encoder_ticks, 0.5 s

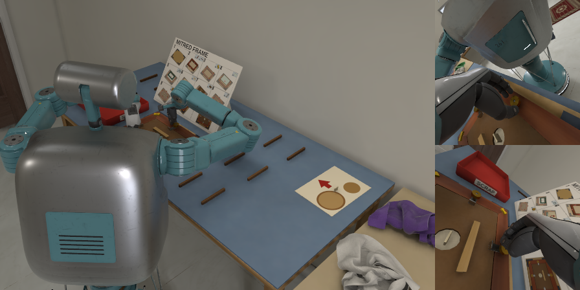R joints 88 46 -61 115 58 -80 43, 585 -159 50, 1 2 -100, 94 34 2, 0, tips 24 53 117, 23 58 124, 6 60 125. L joints 108 7 -83 79 126 -95 -84, 444 -26 62, -1 0 -100, 94 34 -1, 29, tips 15 -25 124, 23 -69 125, 7 -69 125. Torso joints 127. Base. Camera -852 -381 973, 81 3 -58, 3 -100 0
3052,2574,1354,3361,2706,1138,2534,0,24,53,117,23,58,124,6,60,125,3275,2129,1107,2944,3481,973,1088,29,15,-25,124,23,-69,125,7,-69,125,127,0,0,2048

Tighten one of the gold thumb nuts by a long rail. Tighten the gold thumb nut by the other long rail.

3051,2582,1354,3367,2709,1131,2533,0,16,38,121,24,59,124,5,58,123,3293,2186,1133,3037,3506,970,1139,56,15,-9,124,23,-84,125,7,-85,125,127,0,0,2048
